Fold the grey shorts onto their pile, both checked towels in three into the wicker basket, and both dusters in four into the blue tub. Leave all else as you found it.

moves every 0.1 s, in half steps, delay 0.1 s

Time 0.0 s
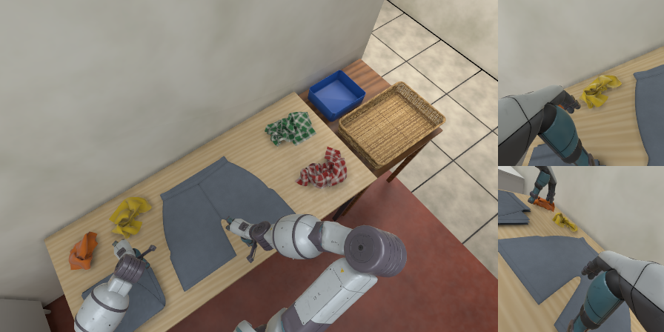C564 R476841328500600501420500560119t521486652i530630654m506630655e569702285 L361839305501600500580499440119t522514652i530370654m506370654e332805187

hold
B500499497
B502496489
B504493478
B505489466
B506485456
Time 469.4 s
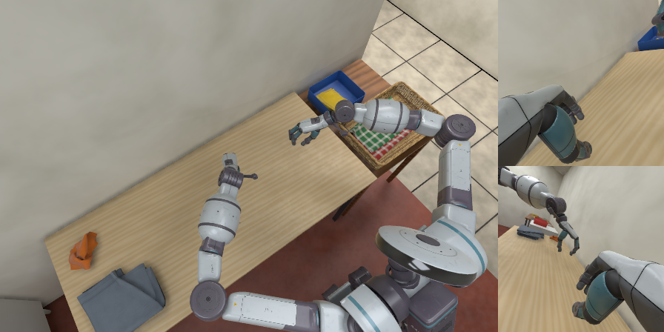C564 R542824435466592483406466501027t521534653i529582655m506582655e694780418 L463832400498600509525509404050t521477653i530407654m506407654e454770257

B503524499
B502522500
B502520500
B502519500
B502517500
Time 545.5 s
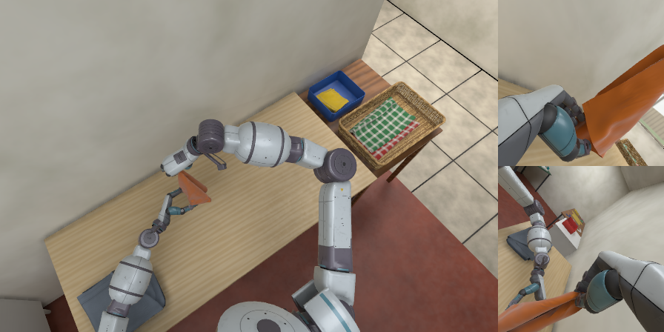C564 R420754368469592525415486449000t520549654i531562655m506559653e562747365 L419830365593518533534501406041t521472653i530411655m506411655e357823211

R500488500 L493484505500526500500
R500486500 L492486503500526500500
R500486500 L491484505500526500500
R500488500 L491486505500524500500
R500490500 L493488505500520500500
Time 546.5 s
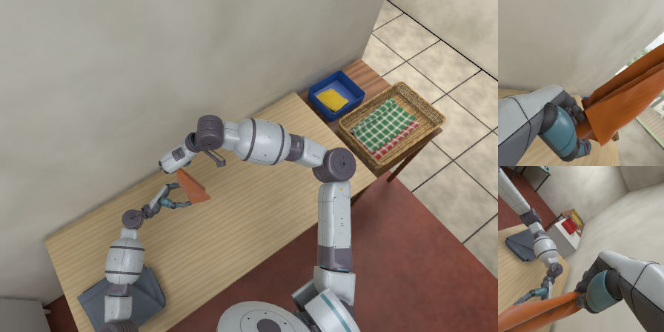C564 R420749368469592525415486449000t520549654i531562655m506559653e560745365 L417825365598518499499500400041t521472653i530411655m506411655e363826227

hold
hold
hold
hold
hold
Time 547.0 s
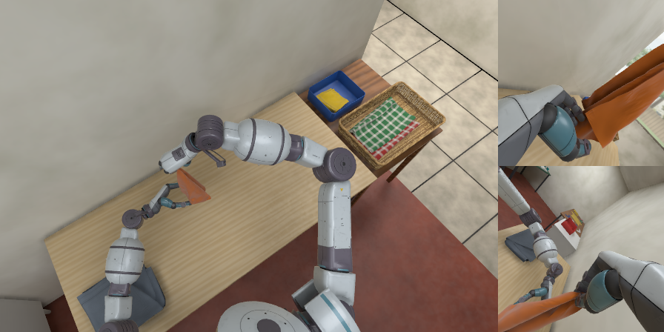C564 R420749368469592525415486449000t520549654i531562655m506559653e561745365 L416825366598518499499500400041t521472653i530411655m506411655e363826227

hold
hold
hold
L500492500
L500484498e494486499
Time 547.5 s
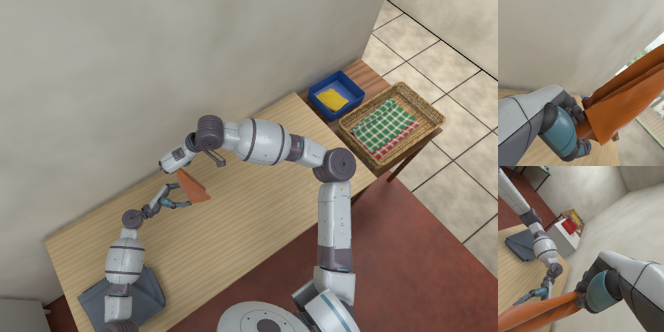C564 R420749368469592525415486449000t520549654i531562655m506559653e561745365 L416825366598518499499500400041t521472653i530411655m506411655e363826227

L500476498e492482499
L500474498
L500474498
L498472498
L498474498
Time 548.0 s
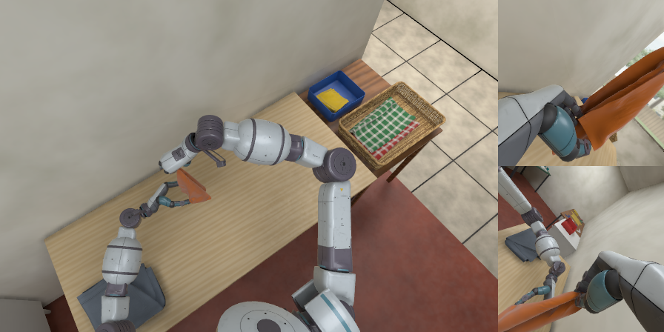C564 R420749368469592525415486449000t520549654i531562655m506559653e561745365 L416818365598518499499500400041t521472653i530411655m506411655e362823227

L500474498
L500478498
L500480500
L500488500
hold
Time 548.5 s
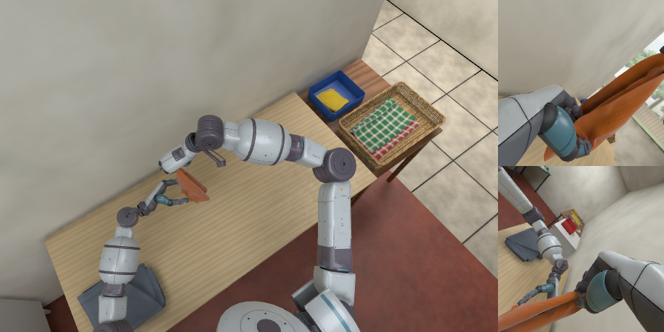C564 R420749368469592525415486449000t520549654i531562655m506559653e560745365 L416812365598518499499500400041t521472653i530411655m506411655e361820227

hold
hold
hold
hold
hold
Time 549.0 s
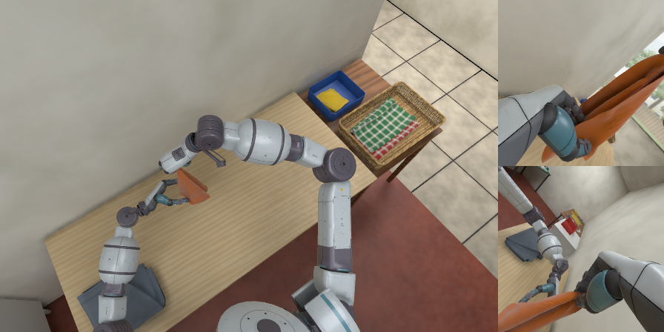C564 R420749368469592525415486449000t520549654i531562655m506559653e560745365 L416812365598518499499500400041t521472653i530411655m506411655e361820227

hold
hold
hold
hold
hold
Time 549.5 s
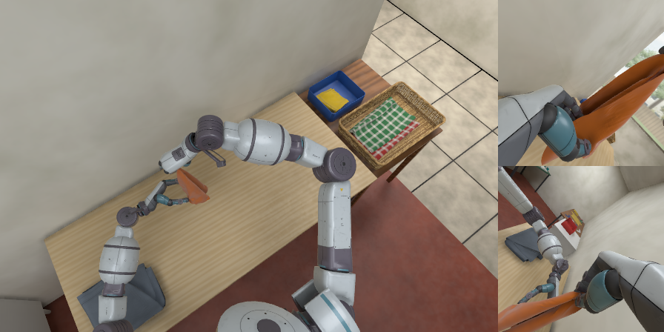C564 R420749368469592525415486449000t520549654i531562655m506559653e560745365 L416812365598518499499500400041t521472653i530411655m506411655e361820227

L501500496t500496500i500504500m500504500
L503500491t500494500i500505500m500506500
L502500490i500506500m500506500
L502500490t500495500i500506500m500506500e494494489
L501500494t500496500i500506500m500506500
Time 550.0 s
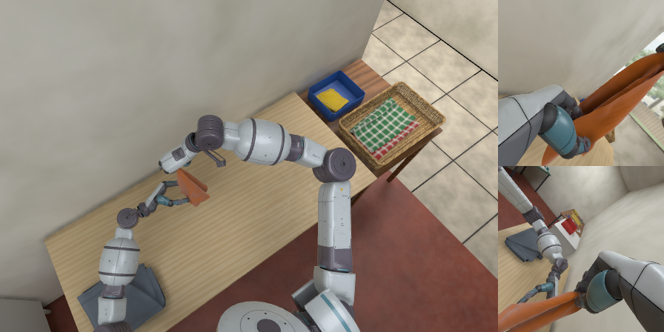C564 R420749368469592525415486449000t520549654i531562655m506559653e560745365 L417812363598518499499501400029t522467653i530417655m506418655e360820226

Lt500496500i500506500m500506500
Lt500496500i500506500m500506500
Lt500495500i500506500m500506500
Lt500495500i500506500m500506500
Lt500495500i500506500m500506500
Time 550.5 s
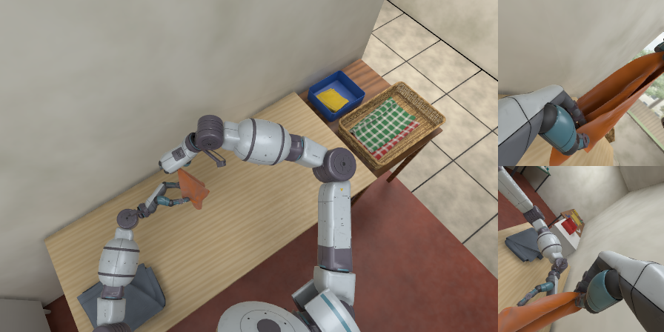C564 R420749368469592525415486449000t520549654i531562655m506559653e561745365 L417812363598518499499500400013t522460653i530427655m506427655e360819225

Lt500495500i500506500m500506500
Lt499495500i500506500m500506500
Lt499495500i500507500m500506500
Lt500495500i500507499m500506499
Lt500494500
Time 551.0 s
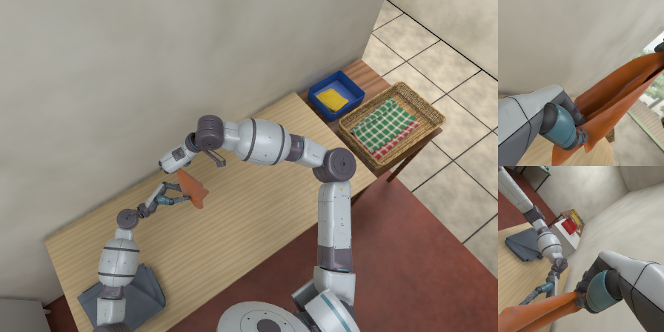C564 R420749368469592525415486449000t520549654i531562655m506559653e560745365 L417812363598518499499500400000t521454654i530435656m506437655e360819225

Lt500493499
Lt501489497i499509497m500503499
Lt503476491i498518493m500508496
Lt504464483i498526488m501512493
Lt505461481i499527487m501512493
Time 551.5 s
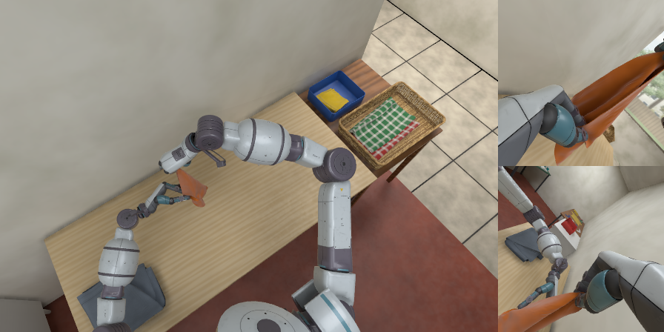C564 R420749368469592525415486449000t520549654i531562655m506559653e560745365 L417812363598518499499501400000t521452654i529437655m505441654e360819225

Lt505462482
Lm502509495
hold
hold
hold
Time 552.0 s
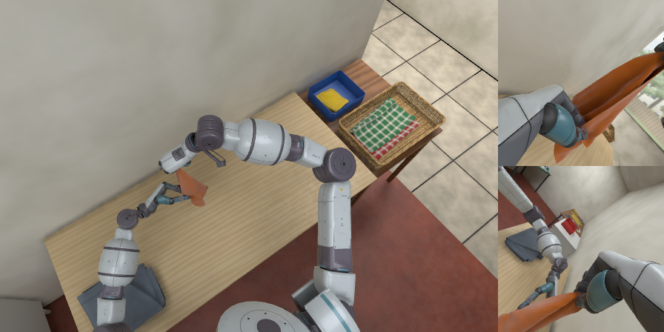C564 R420749368469592525415486449000t520549654i531562655m506559653e560745365 L417812363598518499499501400000t521450653i529437655m504444652e360819225

hold
hold
hold
hold
hold
hold
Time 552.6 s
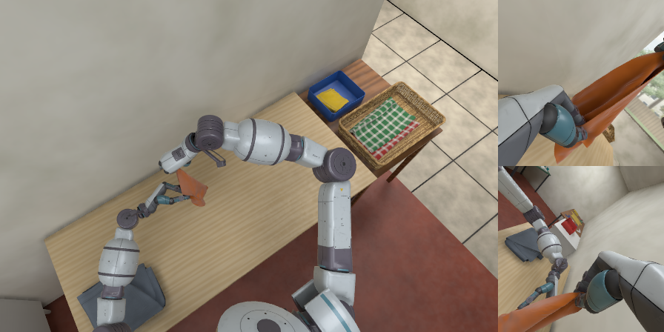C564 R420749368469592525415486449000t520549654i531562655m506559653e560745365 L417812363598518499499501400000t521450653i529437655m504444652e360819225

hold
R500502502498502498500 L495498497498500502500
R499502506498506498500 L489496496497498507500
R499502508498510500500 L481496495498496510500
R502502510498514500500 L476496491496494513500
R502504512496516499500 L472494490494494515500
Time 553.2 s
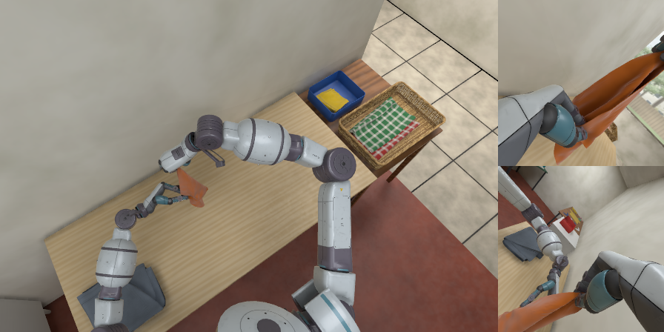C564 R420750369471592525413485453000t520549654i531562655m506559653e561744365 L415812362598522500500499400000t521450653i529437655m504444652e358817224

R500506512494518499500e507486495 L470490490494494517500
R500508516494520499500 L466490491493492519500
R500508516496522499500 L464490489493492521500
R500508514496522499500 L466486489493492523500e483444480
R500510514494522499500 L468488491493492523500e485444482
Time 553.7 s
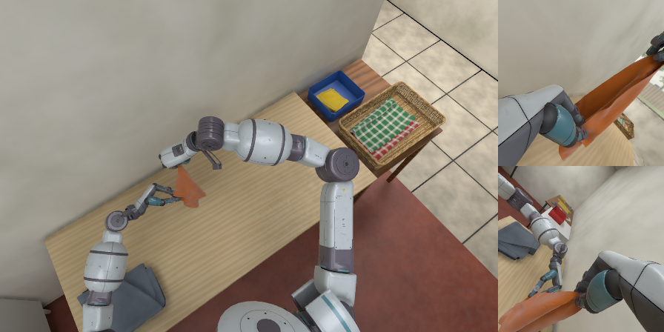C564 R420751373476594526406485469000t520549654i531562655m506559653e562742364 L406810360593537504507495400000t521450653i529437655m505444652e354807219

R500512516494522499500 L468486491493492521500e487448484
R498512516494522501500 L466488491493492521500
R498514516494522501500 L466488491493492521500
R498514516496522499500 L469486493493492523500
R498518514496522499500 L471486492493492523500
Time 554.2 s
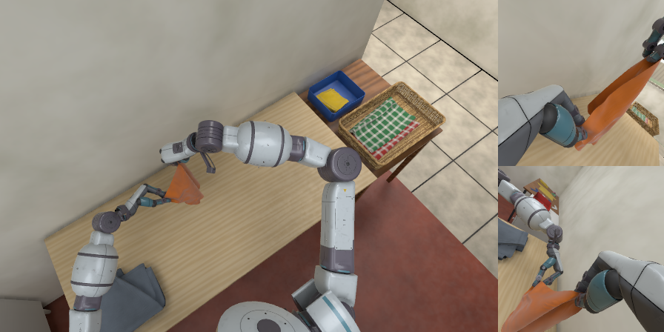C564 R420754377482595524402484490000t520549654i531562655m506559653e564740363 L397808358583555508516491402000t522450653i529436655m505444652e351794214

R498518512494522499500t506538482 L471486492493492521500
R498516512494522499500 L471486492493492521500
R498518512494522499500e495484495 L471486492493492521500
R496522513496522499500e495486495 L471486494491492522500
R496522511496522499500 L471486494491492522500e499454494
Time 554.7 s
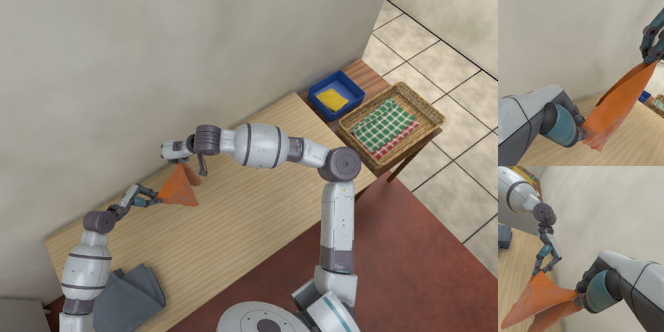C564 R420759381488597522402485511000t520549654i531562655m506558653e563738362 L388805356571570510525489404000t522450653i529436655m505444652e349784212

R496524513494522499500 L473486494493492523500
R496522513494522499500 L473486494493492523500
R496526513494524499500 L475488496493492521500
R494526513496524499500 L475486498493492521500
R492528511496522499500 L473486498493492521500
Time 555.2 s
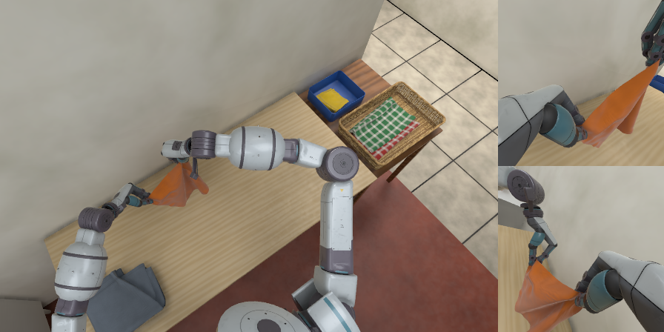C564 R419766384493598518406488532000t521550654i531563655m506558653e560736362 L380802354555583510534489407000t522449653i529436655m505445652e349774211

R491528509494522499500 L475486498493492521500
R493530509494522499500 L475486498493492521500
R494532511496522499500e484496498 L477488497491492524500
R491532509496522499500e483492496 L478488499491492524500
R491532509494522499500 L480486499493492521500
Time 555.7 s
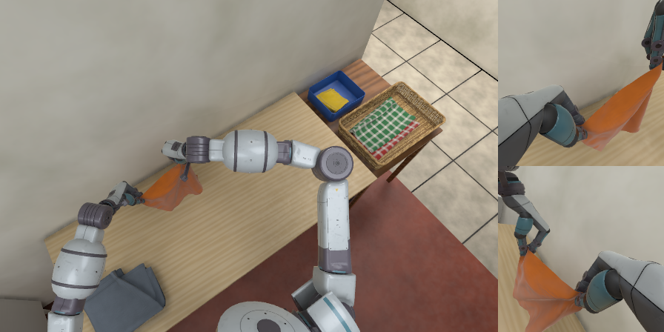C564 R417774386498599514414491551000t521550654i531563655m506558653e556736362 L373799354537593508542490410000t522449653i529436655m505445652e350766213

R489532508494522499500 L480488499493492521500
R489536510496522499500 L480488501493492521500e508466511
R489536508496522499500 L480488503493492521500
R489534506494522499500 L482486503493492523500
R489534506494522499500 L484488502493492521500
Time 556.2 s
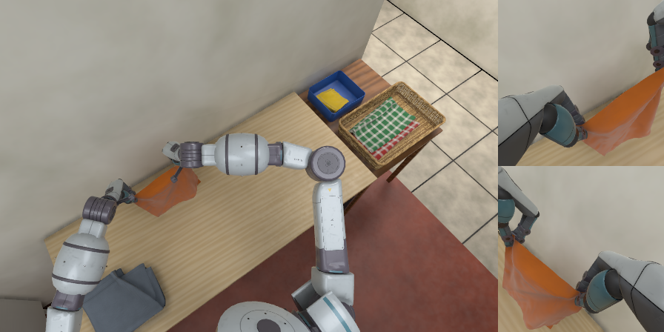C564 R415783389501600508426495567000t521550654i531563655m506558653e550736362 L366796354518598504550494414000t522449653i529436655m505445652e352758216

R487532506496520499500 L484488502493492519500
R489530506496518499500 L486492502494494517500
R490526503496516499500e477500497 L488492502494496515500
R492520501498512498500e481498497 L492494503496496513500
R494512501498508500500e488498498 L494494501498496510500
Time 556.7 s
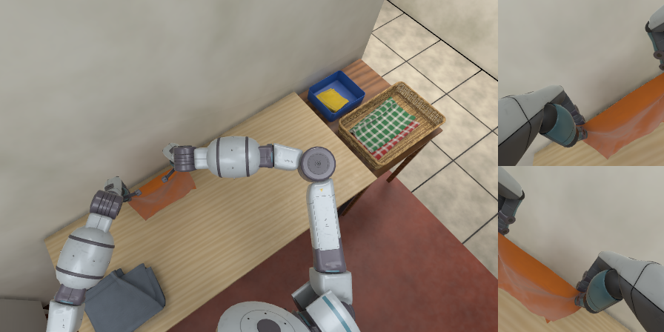C564 R412791390503600503439500579000t521550654i531563655m506558653e543737362 L362793354502600499556498417000t522449653i529436655m505445651e354753220

hold
R500502500500502500500
hold
hold
hold
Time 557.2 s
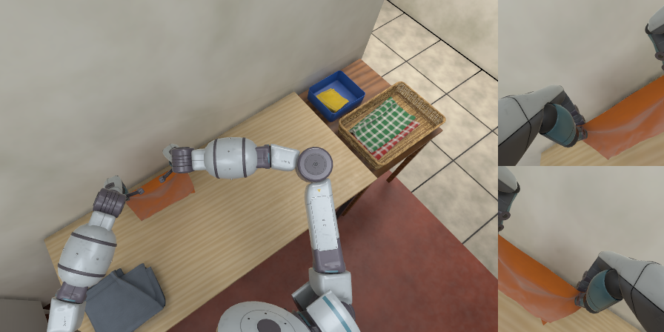C564 R411793390503600502442500582000t521550654i531563655m506558653e541737362 L361793354497600498557500418000t522449653i529435655m505445651e355752221

hold
hold
hold
hold
hold
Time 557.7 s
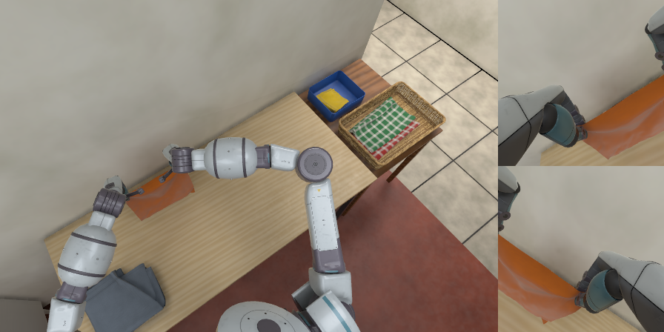C564 R411793390503600502442500582000t521550654i531563655m506558653e541737362 L361793354497600498557500418000t522449653i529435655m505445651e355752221

hold
hold
hold
hold
R505500495 L505500495
R510500488 L508500489
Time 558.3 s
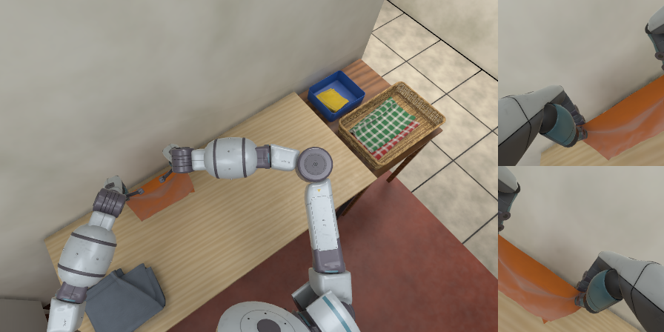C564 R411793390503600502442500582000t521550654i531563655m506558653e541737362 L361793354497600498557500418000t522449653i529435655m505445651e355752221

R513500482 L513500480
R516500475 L516500475
R521500468 L522500470e497492478
R525500466 L525500468
R529500463 L527500462
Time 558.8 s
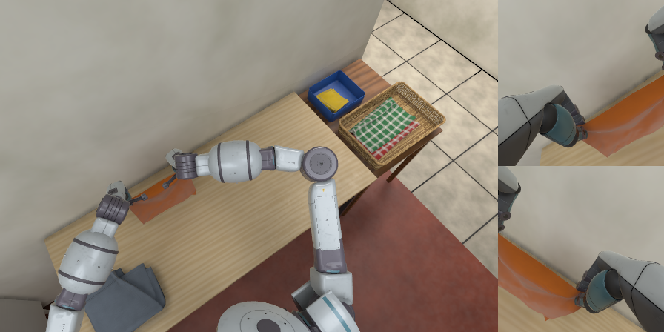C564 R416793384503600502442500582000t521550654i531563655m506558653e546737362 L365793348497600498557500418000t522449653i529435655m505445651e354752216

R530500461e526492498 L530502459
R530500457e526488496 L530502457
R530502457e524490496 L530502457
R532502457e526494498 L532502457
R532502457e524496498 L532502457
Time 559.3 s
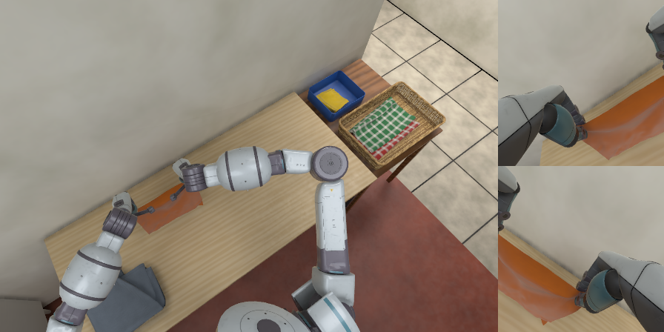C564 R423793373503600502442500582000t521550654i531563655m506558653e553735361 L373793337497600499557501418000t522449653i529435655m505445651e352752208

R532502457e524492496 L532502457
R532504457e522494497 L532504457
R532502457e522494497 L532504457
R532502457e522494497 L532504455
R532504455e522494497 L532504455
